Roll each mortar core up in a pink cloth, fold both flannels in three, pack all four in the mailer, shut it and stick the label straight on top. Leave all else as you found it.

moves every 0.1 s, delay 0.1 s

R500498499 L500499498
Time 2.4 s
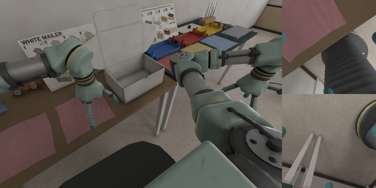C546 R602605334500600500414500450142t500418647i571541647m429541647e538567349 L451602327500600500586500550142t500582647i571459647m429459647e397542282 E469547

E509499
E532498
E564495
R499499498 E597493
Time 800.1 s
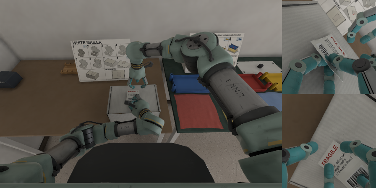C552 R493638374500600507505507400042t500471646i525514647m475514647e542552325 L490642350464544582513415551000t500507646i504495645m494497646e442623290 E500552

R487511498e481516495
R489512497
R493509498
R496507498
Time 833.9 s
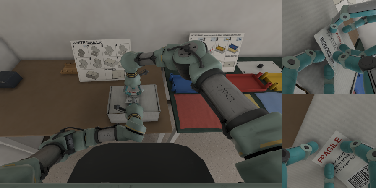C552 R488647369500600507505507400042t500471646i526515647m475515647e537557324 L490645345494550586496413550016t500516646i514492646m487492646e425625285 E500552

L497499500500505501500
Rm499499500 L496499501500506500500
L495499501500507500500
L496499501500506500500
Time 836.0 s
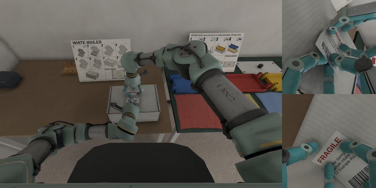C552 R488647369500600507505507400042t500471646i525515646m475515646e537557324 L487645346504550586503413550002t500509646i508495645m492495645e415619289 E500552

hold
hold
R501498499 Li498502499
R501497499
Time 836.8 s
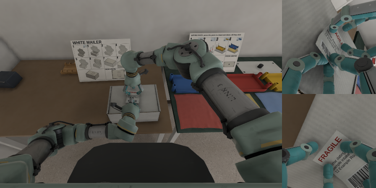C552 R488645369500600507505507400043t500471646i525515646m473514647e538557324 L487645346504550586503413550002t500509646i507495645m493495645e415619288 E500552

L503498501500497500500
R501497499 L504499501500497500500
L504499501500496500500i498503499m500503500
L504499502500496500500
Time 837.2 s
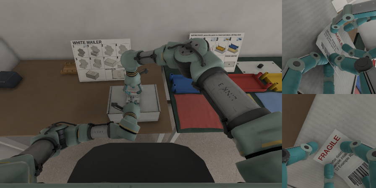C552 R488644369500600507505507400043t500471646i525515646m474515647e538556324 L488645347502550586501414550001t500509646i507495645m493495645e418620288 E500552

L504498502500496500500
L504498502501496500500i498501499m503501499
L503499501500496500500
L503499501500497500500
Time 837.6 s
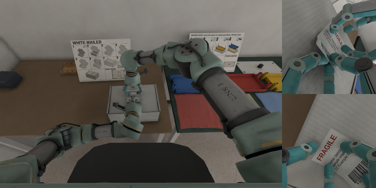C552 R488644369500600507505507400043t500471646i525515646m474515647e538556324 L489645348497550587498413550001t500509646i507496645m493496645e421621288 E500552

L503499501500497500500
hold
L503498500m501502499
Lt500497499
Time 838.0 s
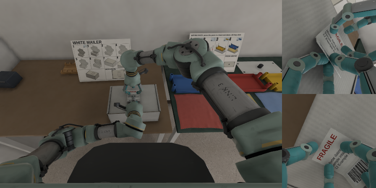C552 R488644369500600507505507400043t500471646i525515646m474515647e538556324 L489645348495550586496414550001t500509646i507495645m494495645e424623287 E500552

hold
L501499499
hold
Li498501499m500501499
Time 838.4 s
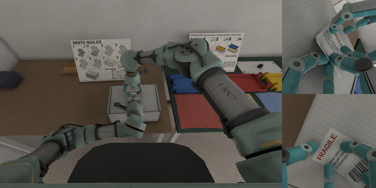C552 R488644369500600507505507400043t500471646i525515646m474515647e538556324 L490645348495550586496414550001t500509646i507495645m494495645e424623287 E500552

Li499501499
Lt500498499m500501500
R502498496
R502498494 Lt500497499i498502499m502502499
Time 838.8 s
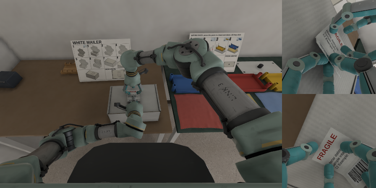C552 R488645369500600507505507400043t500471646i525515646m474515647e538556324 L490645348495550586496414550002t500509646i508495645m493495645e424623287 E500552

R502499491499500500500
R502499489498500500500
R502500487497500500500 Lm501502499
R502500488e501499500 Lt500498499i499501499m500501500
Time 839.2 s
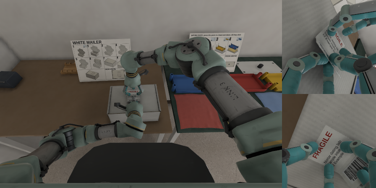C552 R488645366500600506505505400043t500471646i525515646m474515647e539555325 L490645348495550586496413550001t500509646i508495646m494495645e424623287 E500552

R501501489498500500500e498500500
R501501492 Lm499501500
R501502494 Lt500499499i500501500
R501501496 Li499501500
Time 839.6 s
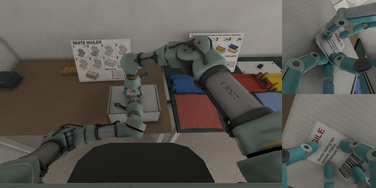C552 R488646363501600503505503400043t500471646i525515646m474515647e539554325 L490645348495550586496413550002t500509646i508495645m493495645e424623287 E500552

R502501498 Lm500501500
R501502498 Lt500497499i498502499m501502499
R501502498m501500499 Lm502502499
R501502498
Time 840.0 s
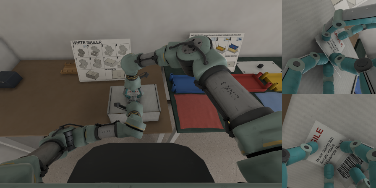C552 R488646363500600503505503400042t500471646i525515646m474515647e540554325 L490645348495550586496414550002t500509646i508495646m493494645e424623287 E500552

Lm501502499
Li499502499
Lt500498499m500502500
Li500501499m499502500
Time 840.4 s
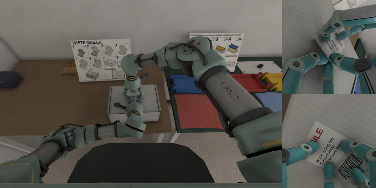C552 R488647362500600503505503400042t500471646i525514646m475514646e540555325 L490645348495550586496414550002t500509646i508494646m493494645e424623287 E500552

Rm500500501 Lt500499500i500501500
Lm499501500
Ri500500501 Li500501500
Li501501500m499501500
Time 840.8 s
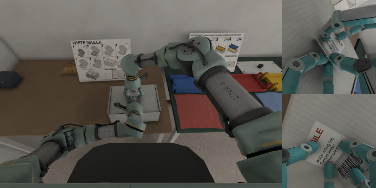C552 R488647362500600503505503400042t500471646i525515646m476514646e540555325 L490645348495550586496414550003t500510647i508494646m493494646e424623287 E500552

Lt500499499
Lt500502500m499501500
hold
Ri500500499m499501500 Lt500502500
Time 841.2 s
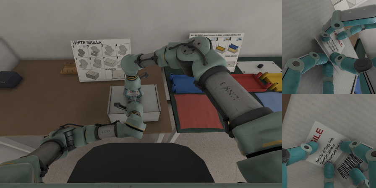C552 R488647363500600503505503400041t500471646i525514647m475514647e540555325 L490645349495550586496414550005t500511647i509494646m492494646e424623287 E500552

Lt500502500
Lt500502500
Rm499501501 Lt500502500
Lt500502500
Lt500502500
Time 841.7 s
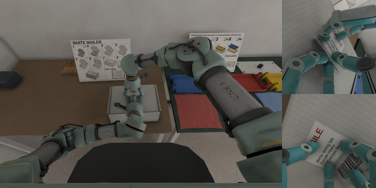C552 R488647363500600503505503400041t500471646i525514646m475514646e539555325 L490645348495550586496413550007t500514647i509495646m492495646e424623287 E500552

R501499499500500500500i500500501 Lt500502500
Lt500502500
Lt500502500
Lt500502500
Lt500502500
Lt500502500
Lt500502500
Lt500502500
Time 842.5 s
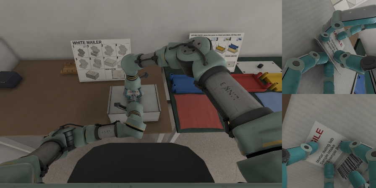C552 R488647363500600503505503400042t500471646i525514647m475514647e540555325 L490645348495550586496413550010t500519647i509495646m492495646e424623287 E500552

L501499497t500502500
Ri501500499 L501499496t500502500
L501499494t500502500
Rm498501500 L501498494
L501499493
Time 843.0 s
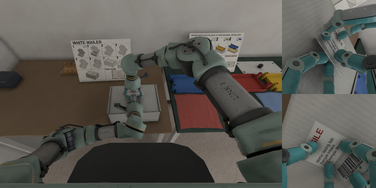C552 R488647363500600503505503400042t500471646i525514646m475514647e540555325 L490645348495550586496413550012t500522647i509495646m492495646e424623287 E500552

L501499494
Ri500500501 L501499495
Rm499501501
L500498498
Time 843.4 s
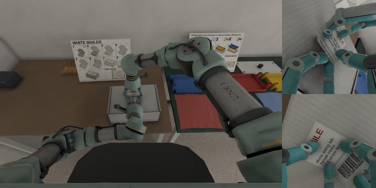C552 R488647363500600503505503400042t500471646i526515646m475515646e540555325 L490645346495550586496414550012t500522647i509495646m492495646e424624285 E500552

Ri499500500
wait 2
L501499498
L501499496
L501499494
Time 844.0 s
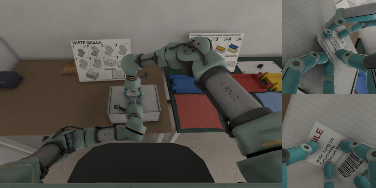C552 R488647363500600503505503400042t500471646i525515647m475515647e540555325 L490645346495550586496413550012t500522647i509495646m492495646e424624285 E500552

L501498493
L501498492
L501498491
L501498490
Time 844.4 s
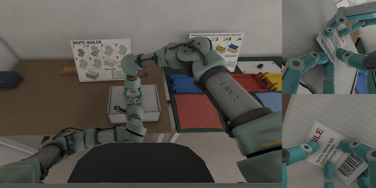C552 R488647363500600503505503400042t500471646i525515647m475515647e540555325 L490645344495550586497413550012t500522647i509495646m492495646e425625284 E500552

L501498490
L501498490
L501498490
L501499491
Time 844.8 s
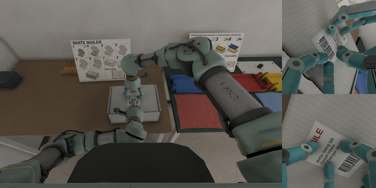C552 R488647363500600503505503400042t500471646i525515647m475515647e540555325 L490644341495550586496413550012t500522647i509495646m492495646e425627282 E500552

L501499493
hold
hold
hold
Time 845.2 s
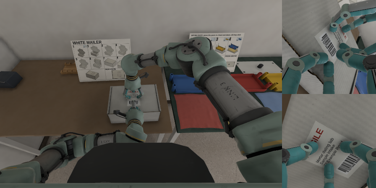C552 R488647363500600503505503400042t500471646i525515647m475515647e540555325 L490644338495550586496414550012t500522647i509495646m492495646e425628280 E500552

R501500498 L499496495t500498500i509495501m490495501
R501500498501500500500 L497492491500502500500t500507500i516491501m483491501
L492489486500503500500t500515500i522487501m478488501
R501501498 L488486484500505500500t500520500i521488500m479488500
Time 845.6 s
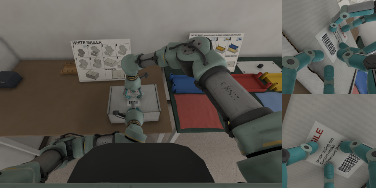C552 R488647363500600503505503400042t500471646i525515647m475514647e540555325 L490643337496550586497414550031t500526647i519489647m481489647e425628280 E500552

L484485484500506500500
L480484487500508500500e467485503
R501501499 L474483492500510500500e455475509
L467481498500512501500e442462513
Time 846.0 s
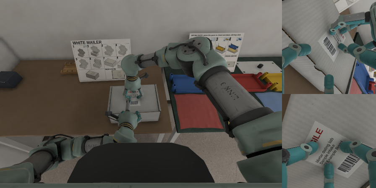C552 R488647363500600504505504400042t500471646i525515647m475514647e540555325 L484638332503550586501414550068t500543647i536479647m464479647e416626278 E500552

R501502499 L459481502499514501500
L453482504497515501500
L449483505496516501500
L448485506495516502500
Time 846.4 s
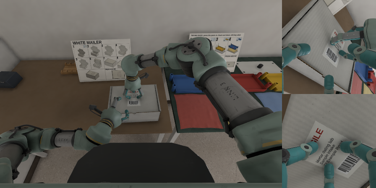C552 R488647363500600504505504400042t500471646i525515646m475515646e540555325 L469632333517552584510415551069t500543647i537479647m463479647e394610282 E500552

Rm498501501 L447486506495516502500
L447487506495516502500
L446488505495516501500
L448489505495516501500
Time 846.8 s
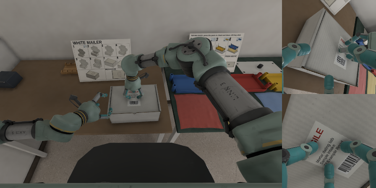C552 R489647363500600504505504400042t500471646i525515646m475515646e540555325 L451628335530557576523418553069t500543647i537479647m463479647e369584274 E500552

Ri500499500 L456490504496514501500
L467491504497511500500
L481494502
hold
